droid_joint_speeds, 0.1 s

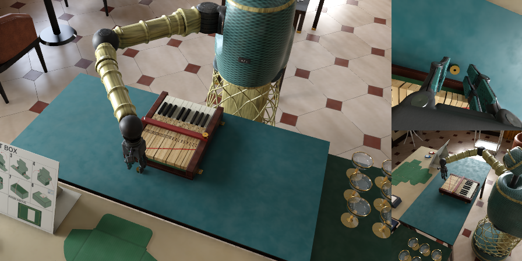R joints 94 49 79 89 -88 -82 -136, 825 -313 855, 0 -1 -100, -7 -100 1, 42. Torso joints 588. Base. Camera 1642 158 2050, -66 -18 -73, -28 96 2

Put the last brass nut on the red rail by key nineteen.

[-0.04, 0.03, -0.02, 0.05, 0.01, 0.07, 0.04, 0.63, -0.001, 0.000, 0.000, 0.00]
